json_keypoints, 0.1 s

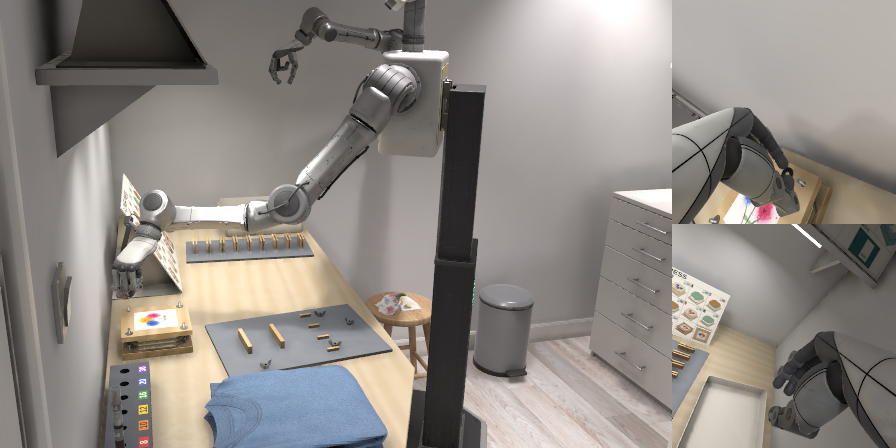R 549 -366 552, 0 -1 -100, 99 17 0, 22, tips 15 32 134, 26 70 136, 7 70 135, -11 43 71. L 653 584 101, 1 6 -100, -10 -99 -6, 3, tips 17 -36 123, 19 -63 124, 7 -48 70, -11 -45 63. Base. Camera -171 1937 772, 21 -93 -30, -97 -23 2
{"right": {"points": [549.1, -365.0, 672.1, 528.4, -369.4, 552.2, 569.6, -362.4, 552.1], "thumb": [15.5, 31.9, 134.0], "index": [26.0, 69.6, 135.6], "middle": [7.1, 70.1, 135.2], "ring": [-11.1, 43.4, 71.4]}, "left": {"points": [652.1, 576.5, 220.5, 651.7, 572.8, 100.0, 654.0, 595.4, 101.5], "thumb": [17.3, -36.3, 122.5], "index": [18.8, -62.8, 124.5], "middle": [7.2, -47.9, 70.3], "ring": [-11.0, -45.5, 62.6]}, "base": [0.0, 0.0, 0.000]}

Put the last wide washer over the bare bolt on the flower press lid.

{"right": {"points": [550.5, -365.0, 671.5, 529.8, -369.5, 551.6, 570.9, -362.5, 551.5], "thumb": [15.2, 31.2, 134.6], "index": [26.0, 69.7, 135.6], "middle": [7.3, 70.3, 135.4], "ring": [-11.1, 43.4, 71.5]}, "left": {"points": [653.8, 575.8, 217.5, 653.5, 573.5, 97.1, 655.6, 593.3, 98.4], "thumb": [17.3, -41.0, 120.9], "index": [19.5, -57.2, 121.9], "middle": [7.2, -47.9, 72.3], "ring": [-11.0, -45.0, 64.1]}, "base": [0.0, -0.1, 0.000]}
